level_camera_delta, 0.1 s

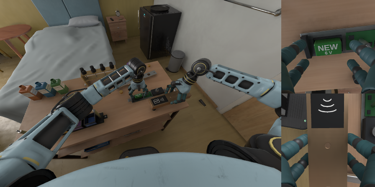R 183 471 299, -36 93 -12, -32 0 95, 52, tips 18 -34 130, 19 33 131, -19 33 131, -19 -34 131. L -17 513 358, 0 100 0, 98 0 19, 66, tips 19 41 131, 19 -42 131, -19 -41 131, -19 42 132. Base. Camera 569, 0 82 57, 100 0 0

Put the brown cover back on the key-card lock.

R500500500500500500485t500521495i501467489m501467488r501533490 L500500500500502500498t500497500i500503500m500503500r500498500 B500500500
